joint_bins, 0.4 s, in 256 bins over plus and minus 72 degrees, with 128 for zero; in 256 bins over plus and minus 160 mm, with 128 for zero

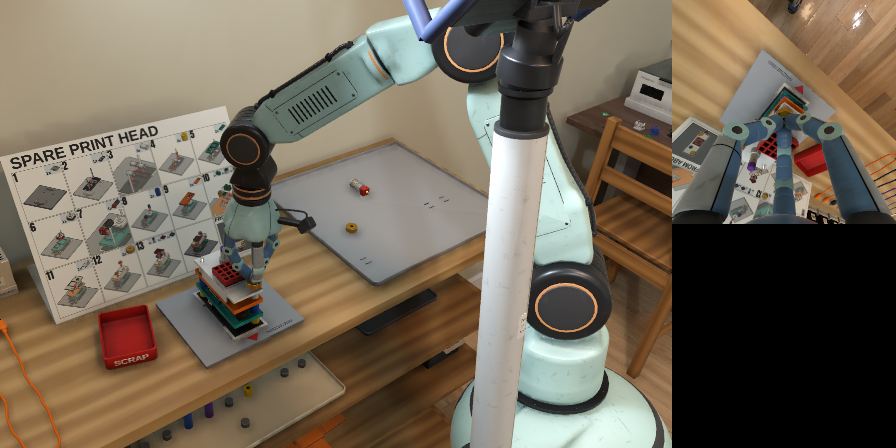R joints -36 17 106 -7 51 -57, 364 267 130, 0 0 -100, -13 99 0, 4, tips 0 -10 147, 9 5 147, -9 5 147. Torso joints 251. Base. Camera -354 725 826, 61 -54 -57, -63 -77 6

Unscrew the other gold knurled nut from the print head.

128 128 128 128 128 213 7 128 128 128 128 128 128 128 128 128 128 128 128 128
